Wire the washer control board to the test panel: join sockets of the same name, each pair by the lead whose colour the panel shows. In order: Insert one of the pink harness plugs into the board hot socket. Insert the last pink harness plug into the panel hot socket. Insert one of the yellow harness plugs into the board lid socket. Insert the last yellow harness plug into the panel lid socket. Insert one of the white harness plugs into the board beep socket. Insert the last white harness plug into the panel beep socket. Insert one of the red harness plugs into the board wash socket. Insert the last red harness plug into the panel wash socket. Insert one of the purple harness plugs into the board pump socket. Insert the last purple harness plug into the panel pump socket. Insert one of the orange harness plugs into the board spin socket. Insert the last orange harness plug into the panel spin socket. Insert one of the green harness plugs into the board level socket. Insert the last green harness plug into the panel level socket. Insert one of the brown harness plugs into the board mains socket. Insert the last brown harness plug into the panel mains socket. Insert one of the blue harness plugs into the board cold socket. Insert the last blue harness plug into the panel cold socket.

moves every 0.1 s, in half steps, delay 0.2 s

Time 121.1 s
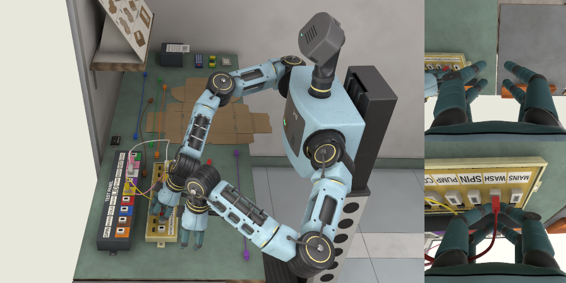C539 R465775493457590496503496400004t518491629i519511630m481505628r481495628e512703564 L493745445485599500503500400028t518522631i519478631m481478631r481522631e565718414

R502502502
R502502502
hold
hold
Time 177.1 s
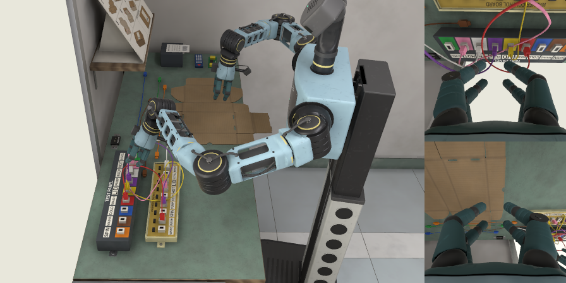C539 R514736609485599499503499400028t519478631i519522631m481522631r481478631e574694665 L447745530456590500502501400028t518522631i519477631m481478631r481522631e508700463

L574464498
L549482499
L527492499499500498500
hold
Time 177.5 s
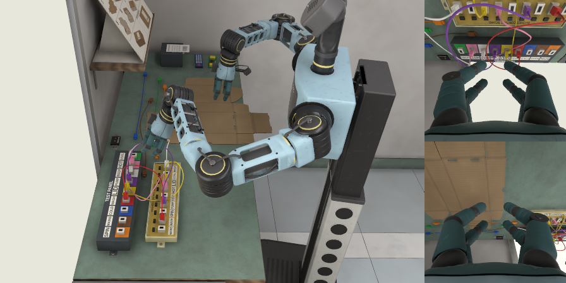C539 R514736609485599499503499400028t519478631i519522631m481522631r481478631e574694665 L458737530456590500502501400028t518522631i519478631m481478631r481522631e509699459

hold
hold
B500499500
L502502499 B501493504
B504481511
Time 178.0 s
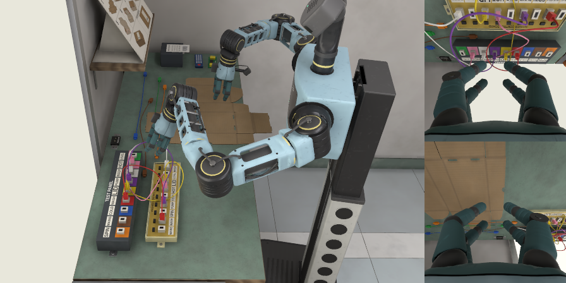C539 R514736609485599499503499400028t519478631i519522631m481522631r481478631e574694665 L460736530457590500502501400028t518522631i519478631m481478631r481522631e509699458

B507468520
B510456526
B512449530
B513445532
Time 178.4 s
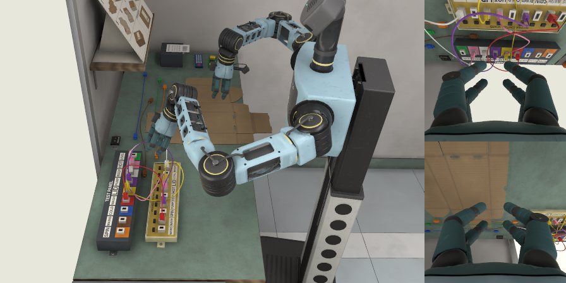C539 R512736612485599499506500400028t519478631i519522631m481522631r481478631e570694671 L460736531457590499505502400028t518522631i519478631m481478631r481522631e511699463

B513446532
B511450530
B509457526
B507468520
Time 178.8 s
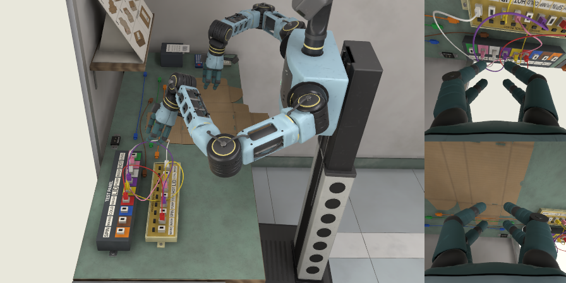C539 R502736630485599497516499401028t519478631i519522631m481522631r481478631e552694695 L458736545457590494516501401028t518522631i519478631m481478631r481522631e517699482

B505481512
hold
hold
hold
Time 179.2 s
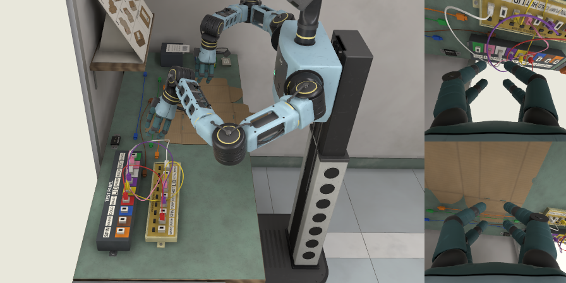C539 R497736638485599496521499402028t519478631i519522631m481522631r481478631e545694703 L458736550458590492521501402028t518522631i519478631m481478631r481522631e519699488

hold
hold
hold
hold
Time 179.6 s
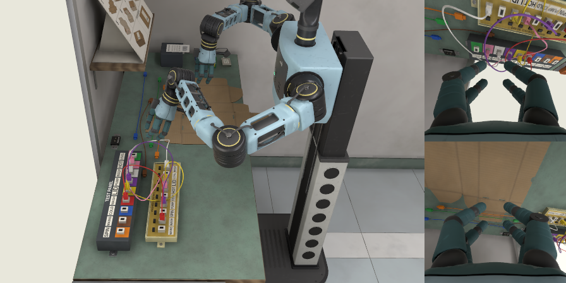C539 R497736636485599497521500402028t519478631i519522631m481522631r481478631e545694703 L458736549458590492521501402028t518522631i519478631m481478631r481522631e519699488

hold
hold
hold
hold
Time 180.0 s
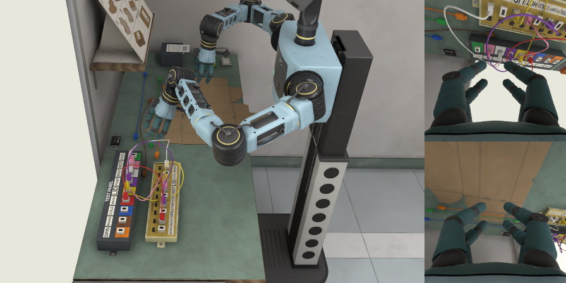C539 R497736637485599496521499402028t519478631i519522631m481522631r481478631e545694703 L457736550458590492521501402028t518522631i519478631m481478631r481522631e519699488

hold
R502508500e498508498 L502508500e498506502
R502524498e498522498 L502524498e498522502
R502542498e498540498 L502544498e500538502
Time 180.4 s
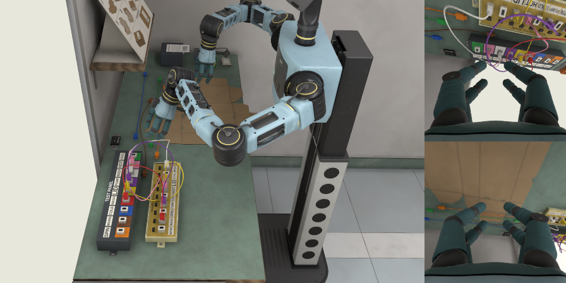C539 R497736637485599496521499402028t519478631i519522631m481522631r481478631e545694703 L458736550458590492521501402028t518522631i519478631m481478631r481522631e519699488

R502558498e500548500 L502558498e500548500
R502562500e500554500 L502562500e500554500
R502562500e500556500 L502562500e500556500
R504556500e498554500 L502556500e498554502
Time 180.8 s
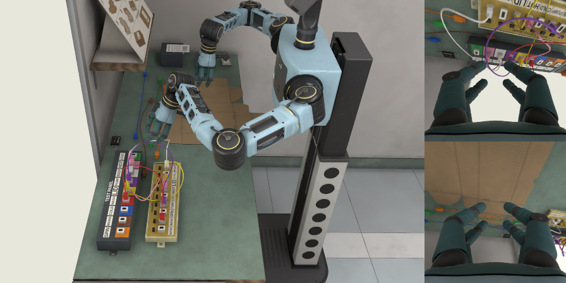C539 R496743637485599496521499402028t519478631i519522631m481522631r481478631e545701703 L457743549458590492521501402028t518522631i519478631m481478631r481522631e519706488

R504552500e496554498 L502550500e498552502
R502538500e496548498 L502538498e498544502
hold
R502510498
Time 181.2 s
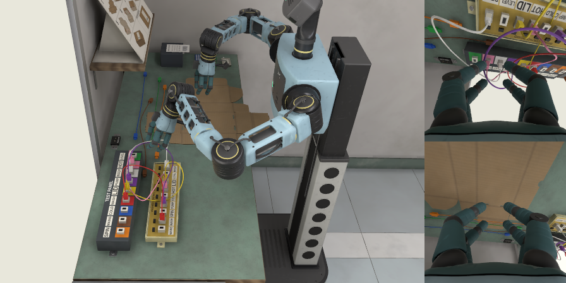C539 R497751637485599496521499402028t519478631i519522631m481522631r481478631e545707703 L457751550458590492521501402028t518522631i519478631m481478631r481522631e519712488

hold
L504502500
hold
hold
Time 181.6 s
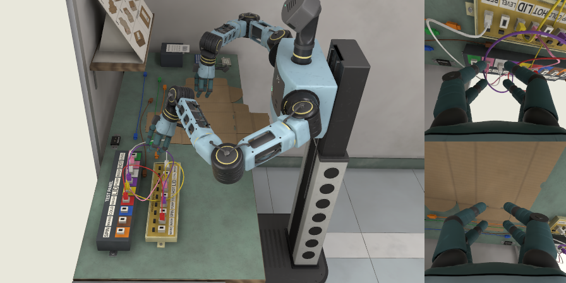C539 R497753637485599496521499402028t519478631i519522631m481522631r481478631e545711703 L457753549458590492521501402028t518522631i519478631m481478631r481522631e519716488

hold
R497504514502510500500
R489508533504522500500
R476514564506544499500
R464520592508564499500
R454526619510582499500
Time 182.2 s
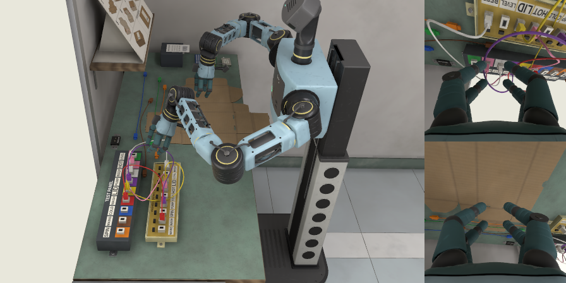C539 R495754640485599498514501401028t519478631i519522631m481522631r481478631e547711703 L458753550458590492521501402028t518522631i519478631m481478631r481522631e519716488

R450530633514592501500
R447530643516598503500
R445530646517600507500
R445530648519602510500
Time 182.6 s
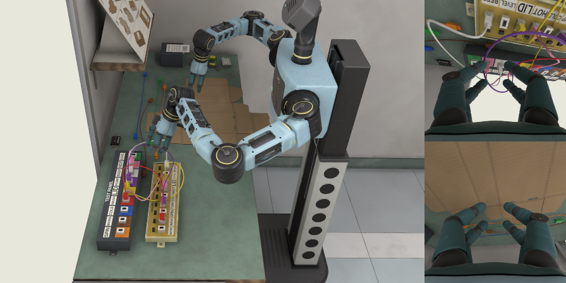C539 R488758658488599509471506404028t519478631i519522631m481522631r481478631e551709705 L458753550458590492521501402028t518522631i519478631m481478631r481522631e519716488

R445532648519602514500
R440536642522600518500
R436542632522598522500
R430550611522592524500
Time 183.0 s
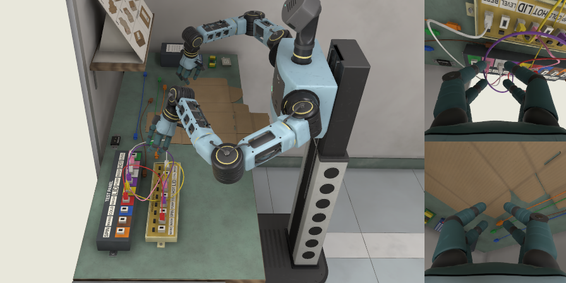C539 R479762682493597524425511435028t519478631i519522631m481522631r481478631e550711705 L458753550458590492521501402028t518522631i519478631m481478631r481522631e519716488

R427556585522586524500e436536464
R437552556520568520500
R449544531516550517500
R469528515511530511500
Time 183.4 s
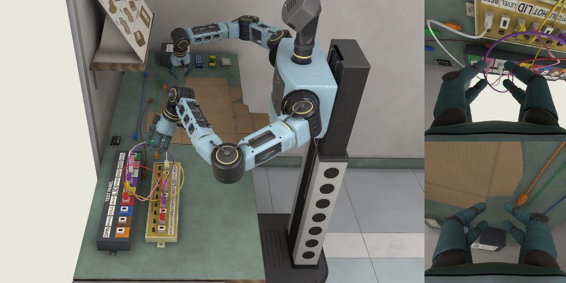C539 R468770700498593537402506480028t519478631i519522631m481522631r481478631e541716700 L458753550457590492521501402028t518522631i519478631m481478631r481522631e519716488

R484514503507514507500
hold
hold
hold
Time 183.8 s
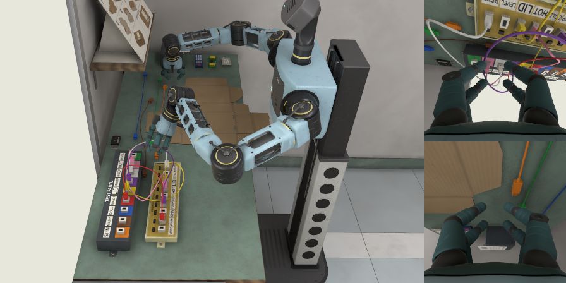C539 R462775703500591542400501497028t519478631i519522631m481522631r481478631e537718697 L458753550458590492521501402028t518522631i519478631m481478631r481522631e519716488

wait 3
R502500498
hold
hold
R492506499t500503499i500497499m500496499r500504499
R484514497t500509497i500488497m500488496r500512496
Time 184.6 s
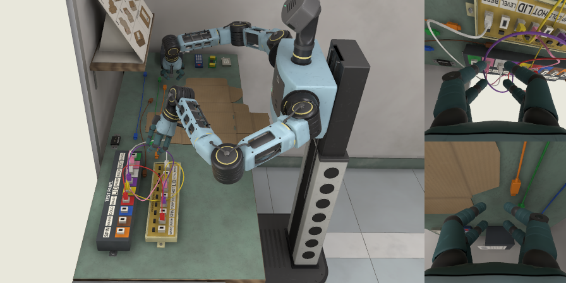C539 R462775703499591542400500497028t519478631i519522631m481522631r481478631e537718697 L458753550458590492521501402028t518522631i519478631m481478631r481522631e519716488

R472522499498498500500t500504499i500496499m500495499r500505499
R462530499t500509497i500488496m500487496r500512496
R460530500t500497502i500505502m500505502r500495502
R462530499498498502500
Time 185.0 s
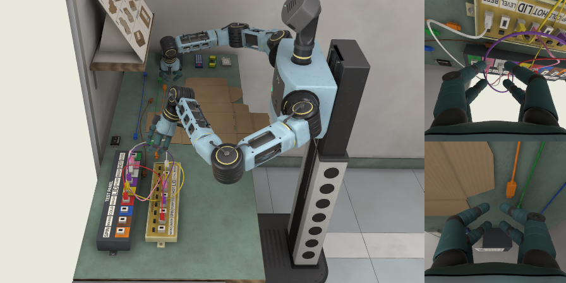C539 R458778703499591542400500497014t519484629i519514629m481514629r481486629e534720694 L458753550458590492521501402028t518522631i519478631m481478631r481522631e519716488

R472530499
R482530498500498502500
R492526497t500499500
R496522496t500506499i500495500m500496500r500504500
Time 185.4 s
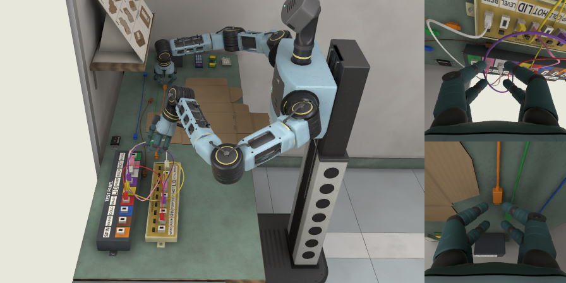C539 R453782703499591541400500496022t519481631i519519631m481519631r481481631e529722690 L458753550458590492521501402028t518522631i519478631m481478631r481522631e519716488

R500516498t500506500i500495500
Ri500495500m500495500r500505500
Rt500504500i500495500m500495500r500504500
Rt500502500i500498500m500498500r500502500
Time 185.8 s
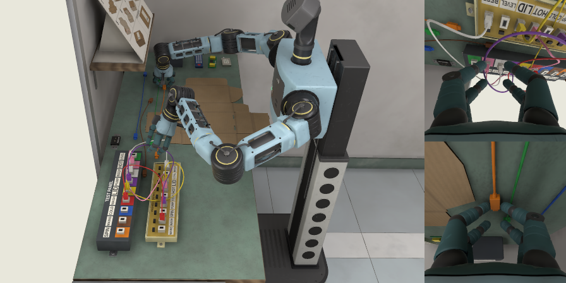C539 R452785703498591541400500496014t518485631i519516631m481516631r481484631e528723689 L458753550458590492521501402028t518522631i519478631m481478631r481522631e519716488

Rt500512495i500482492m500484493r500516493
Rt500522488i500468481m500471482r500529482
Rt500524486i500465477m500469479r500531479
Rt500520489i500468481m500478486r500522486
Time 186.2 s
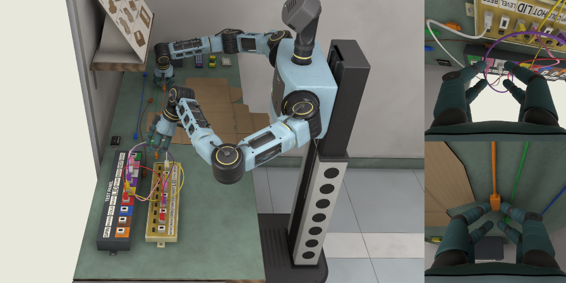C539 R452785703498591541400500496009t518488630i519514631m481506628r481495628e528723688 L458753550458590492521501402028t518522631i519478631m481478631r481522631e519716488

Rt500520490
hold
hold
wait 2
R508496499
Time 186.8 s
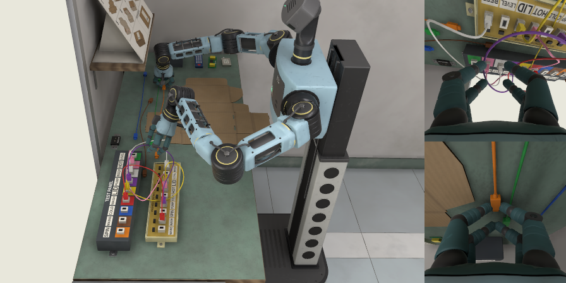C539 R452785703498591541400499496008t518489630i519513630m481505627r481495627e529723689 L458753550458590492521501402028t518522631i519478631m481478631r481522631e519716488

R516488499
R540468496496500500500t500517492i500472485m500482490r500518490
R563448490492502499500t500511495i500480491m500490495r500510495
R584428478486502499500t500509497i500483493m500493497r500507497
R595412459478502498500t500511495i500480490m500490495r500510495
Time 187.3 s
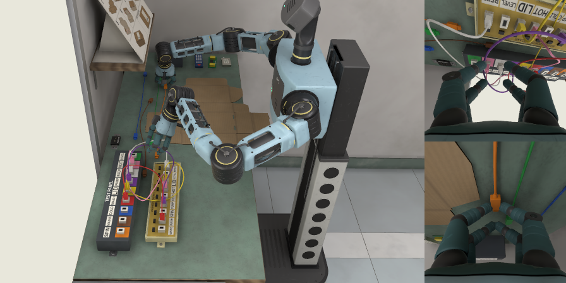C539 R455783702498591540400499496009t518489630i519513631m481505627r481495627e531723691 L457753550458590492521501402028t518522631i519478631m481478631r481522631e519716488

R586400432470502499500t500514494i500477489m500487493r500513493
R572392407466502497500t500516493i500475487m500485492r500516492
R556386387461502495500t500517492i500473485m500482490r500518490e518462516
R545384377459500496500t500519491i500471483m500480488r500519488
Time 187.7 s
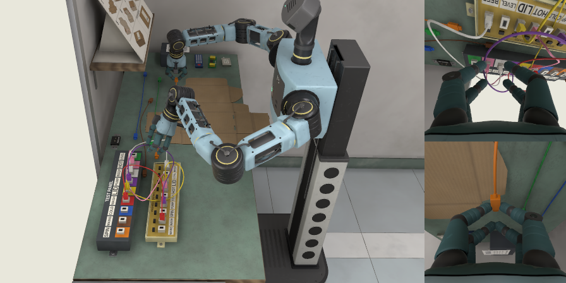C539 R469767693498596527400498497009t518488630i519513631m481506628r481495628e544715702 L458753550458590492521501402028t518522631i519478631m481478631r481522631e519716488

R541382374457500496500t500518491i500471484m500481489r500519489
R541380372458500498500i500472484m500482489r500518489
R543378374460500498500
R547376377462500497500t500517492i500473485m500483490r500517490
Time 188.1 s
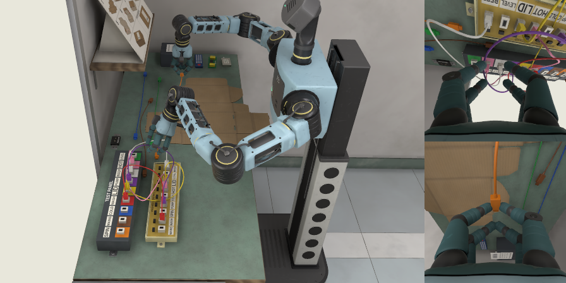C539 R476749674499600506400499497009t518489630i519513631m481505628r481495628e544711703 L457753550458590492521501402028t518522631i519478631m481478631r481522631e519716488

R550374381464500497500e471472489
R552372383466498497500e467460487
R554372383468498497500e465454485
R556374383468498497500e460458480
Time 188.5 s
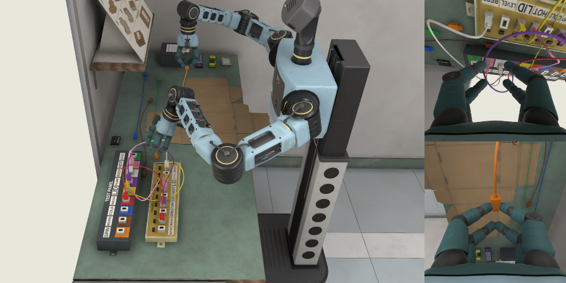C539 R483729654499599486400499498009t518489630i519513631m481505628r481495628e541707701 L458753550458590492521501402028t518522631i519478631m481478631r481522631e519716488

R564378384470500497500e464454479 Le500496500
R574384385470500497500e464456475
R586392386472500499500e468460477
R596398387474500498500e465462473
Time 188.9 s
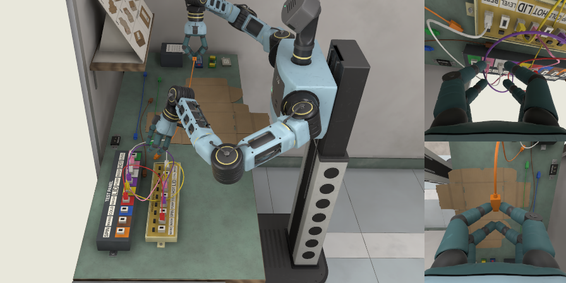C539 R492710636500596470400499498009t518489630i519513631m481505628r481495628e535700698 L457753550458590492521501402028t518522631i519478631m481478631r481522631e519716488

R604402386476500498500e463456467
R606406388478498498500
R597424391476498498500
R583452392474498498500 L504500498
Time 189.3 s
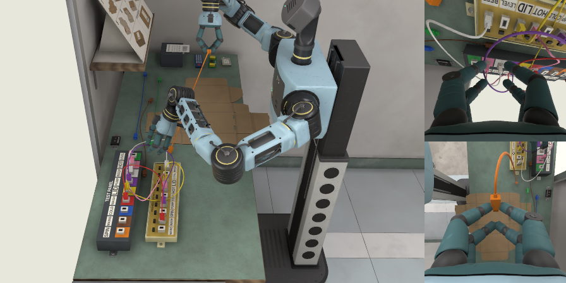C539 R504695620500592460400499498009t518489630i519513631m481505628r481495628e532695695 L458753550458590492521501402028t518522631i519478631m481478631r481522631e519716488

R553504397468498497500 L514490495
R525554401464498497500e488546497 L528476494500502500500
R498600408460500498500e501580512 L551452487500506500500
R478630412458500498500e511598515 L575430481500508500500
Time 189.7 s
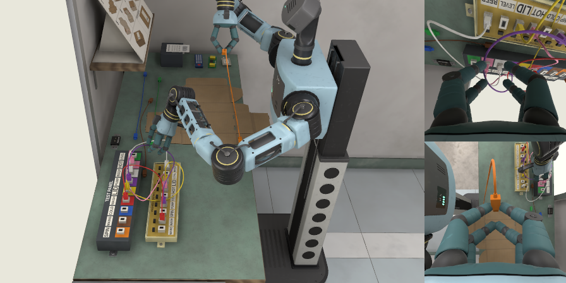C539 R516691601501584446400499497009t518489630i519513631m481505628r481495628e526693690 L459752549457590492520501402028t518522631i519478631m481478631r481522631e519716487

R466646415456500498500e522606518 L596412475500510500500
R458650417456500500500e523602512 L610398472498510498500e528452455
R452650418458500500500e520600500 L616394470498512498500e531426447
R444648417460500500500e511600485 L618392469498512498500e538406448
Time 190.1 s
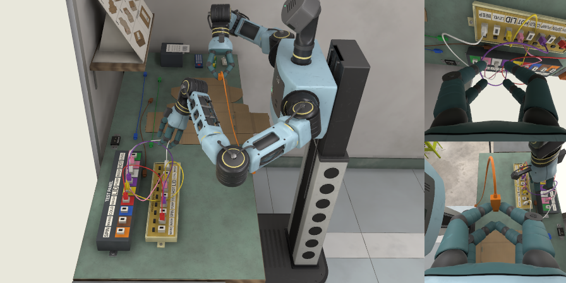C539 R511711587502570428400501497009t518489630i519513631m481505628r481495628e528708692 L472739546457590495516502401028t518522631i519478631m481478631r481522631e523711480

R439638407462500501500e492596461 L616394473498512498500e544398454
R438626395468502501500 L611402480498512496500e541404466
R439606383474502502500 L593422502500510496500e527416486
R443588379478502502500 L568444522500510496500e509430505
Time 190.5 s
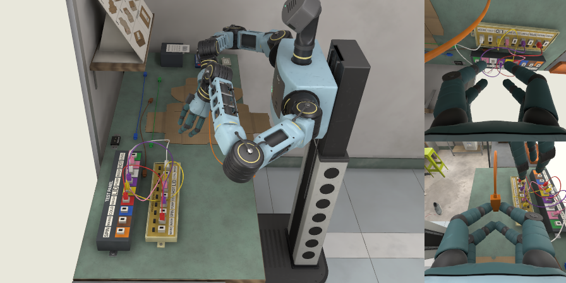C539 R502732573504553415400501496009t518489630i519513631m481505628r481495628e528723688 L490722542456590497509501400028t518522631i519478631m481478631r481522631e529697473

R452568394484502501500t501516493 L542470538500508496500e492442521
R465550419488502501500 L520490544e483456530
R480530452 L507498535500504498500e484474524
Le489490515
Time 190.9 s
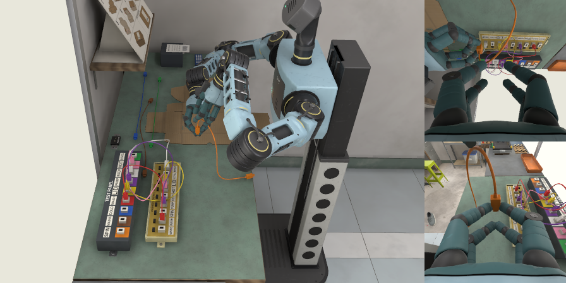C539 R493744555504545411400501496009t519488630i519513631m481505628r481495628e522733674 L498715546458591498504500400027t518522631i519478631m481478631r481522631e530687474

hold
Rt499511496i499480490m500490495r500510495
Rt499506498i500487495m500497499r500503499
hold
